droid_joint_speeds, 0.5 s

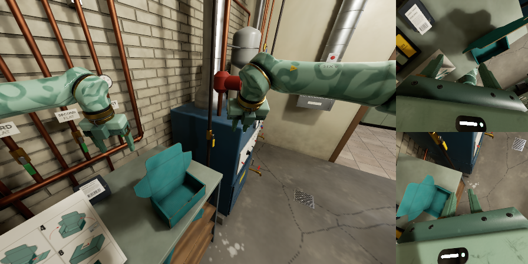R joints 123 24 -102 87 -117 93 35, 572 -104 1266, 48 0 -88, 1 -100 1, 28. L joints 127 56 -110 101 -112 106 19, 482 314 1215, 17 2 -98, 18 -98 1, 83. Torso joints 412. Base. Head 5 28. Camera 133 9 1477, 88 8 -47, 9 -100 0

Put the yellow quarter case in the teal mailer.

[0.00, 0.00, 0.00, 0.00, 0.00, 0.00, 0.00, 0.75, 0.14, 0.52, -0.29, -0.19, -0.20, 0.36, -0.49, 0.25, 0.000, 0.000, 0.000, 0.000, 0.00, 0.00]
